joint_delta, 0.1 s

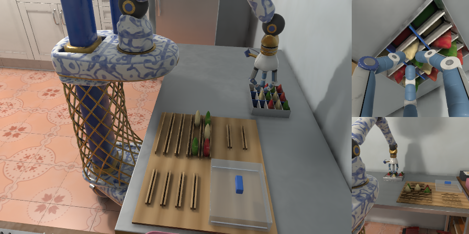R joints 4 48 -5 92 12 38 -35, 582 -51 80, 6 6 -100, 95 32 7, 19, tips 0 -17 146, 15 9 146, -15 9 147. Torso joints 579. Base. Camera 354 -1044 629, -10 80 -60, 99 13 2

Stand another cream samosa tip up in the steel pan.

R523446497564492494477502t500499500i500500500m499501500 B500500500
